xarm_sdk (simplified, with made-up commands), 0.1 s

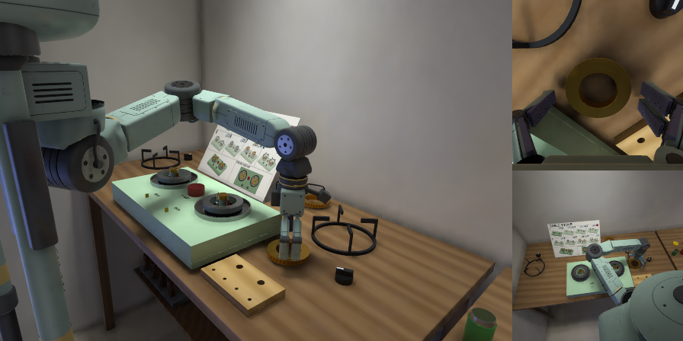R 568 -275 32, 0 0 -100, -84 -55 0, 117. Base. Camera -51 -640 445, 76 57 -31, 61 -79 3
arm.set_servo_cartesian([567.5, -275.4, 32.4, -179.9, 0.0, -56.9])
arm.set_gripper_position(829)
base.move(0.0, 0.0, 0.0)

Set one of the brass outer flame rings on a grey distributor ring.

arm.set_servo_cartesian([567.5, -275.4, 26.4, -179.9, 0.0, -56.9])
